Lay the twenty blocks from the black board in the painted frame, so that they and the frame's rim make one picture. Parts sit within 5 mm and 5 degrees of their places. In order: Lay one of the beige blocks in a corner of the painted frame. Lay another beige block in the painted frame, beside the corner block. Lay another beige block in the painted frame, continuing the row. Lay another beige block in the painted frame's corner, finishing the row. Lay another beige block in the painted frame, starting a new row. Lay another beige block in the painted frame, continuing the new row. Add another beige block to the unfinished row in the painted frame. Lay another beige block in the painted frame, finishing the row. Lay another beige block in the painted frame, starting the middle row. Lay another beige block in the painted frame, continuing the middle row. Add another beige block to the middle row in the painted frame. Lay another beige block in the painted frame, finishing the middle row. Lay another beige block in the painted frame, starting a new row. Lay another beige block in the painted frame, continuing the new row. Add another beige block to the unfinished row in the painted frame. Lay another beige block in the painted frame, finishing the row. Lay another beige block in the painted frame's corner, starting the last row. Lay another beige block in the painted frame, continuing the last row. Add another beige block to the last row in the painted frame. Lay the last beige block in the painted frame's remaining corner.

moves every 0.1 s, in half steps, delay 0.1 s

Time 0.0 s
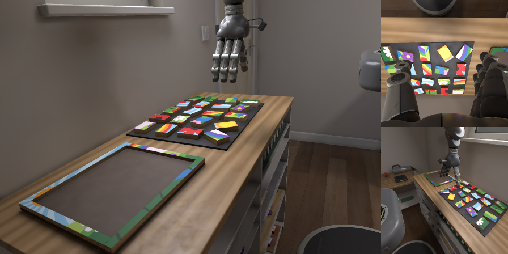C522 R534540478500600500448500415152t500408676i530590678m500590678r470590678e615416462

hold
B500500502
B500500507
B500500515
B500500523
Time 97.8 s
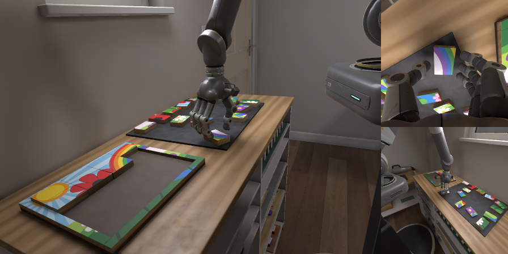C522 R514585459497600498415497448064t500455676i530543678m500543678r470543678e555429433

R500518500t500505500i500494500m500494500r500495500
Rt500505500i500494500m500494500r500495500
Rt500505500i500494500m500494500r500495500
Rt500505500i500494500m500499500r500495500
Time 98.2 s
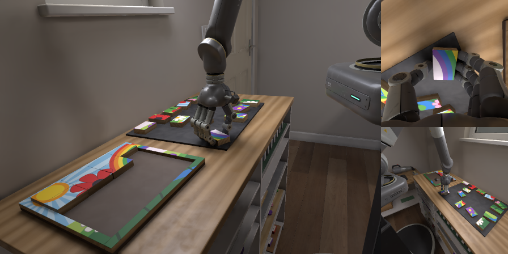C522 R514589459497600498415497448054t500459676i530538679m500537679r470538678e553432435

Rt500500499i500499500r500495500
Rt500506499i500497499m500496499r500498500
Rt500515496i500492497m500491497r500494498
Rt500525493i500488497m500487497r500490497
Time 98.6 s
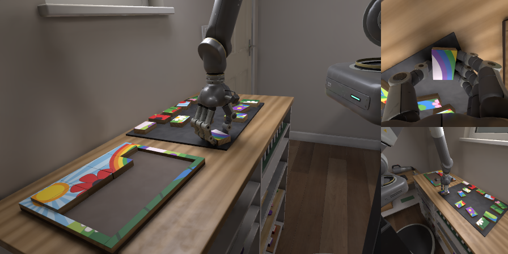C522 R514589459497600498415497448051t500460676i530534679m500535679r470534679e553432435

R500494500t500526492i500487497m500487497r500488497
R500484500m500487497
R498464500m500486497
R494446498500502500500r500488497
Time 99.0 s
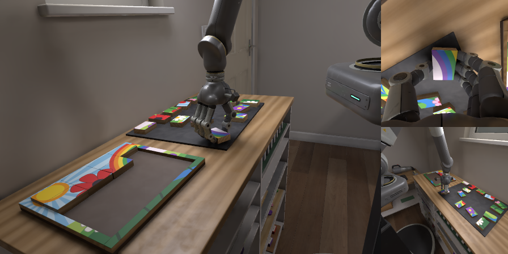C522 R514587459497600498415497448048t500462675i530534678m500534678r470534678e554431434

R476444488500514500500
R452456477500528500500
R417476462500544500500
R389492450500560500500
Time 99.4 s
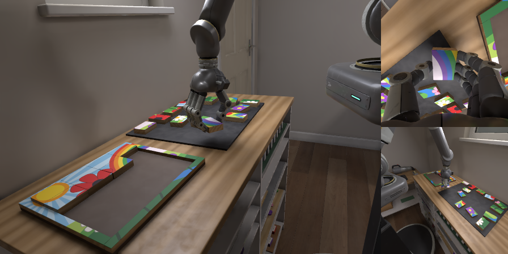C522 R506576456496600499408496462048t500462675i530533678m500534678r470534678e557426427

R375500444500568498500
R371502439500570500500
R373506440500570502500
R377512444500568502500
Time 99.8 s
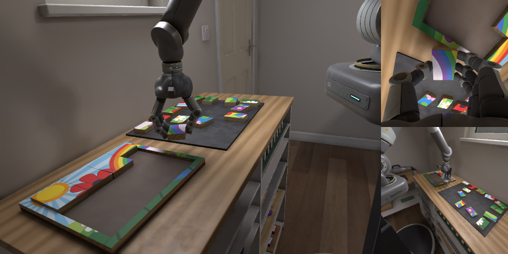C522 R478576443497600500401497513048t500462675i530534678m500534678r470534678e542433413

R397516452500558502500
R423516465500542502500
R456514481500524502500
R482512494500510502500
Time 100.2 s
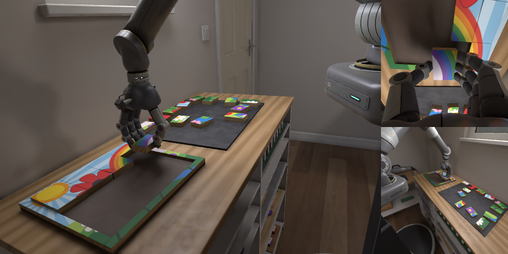C522 R458579433498600502413497550048t500462675i530534678m500534678r470534678e530446402

hold
R500502502500500502500
hold
hold
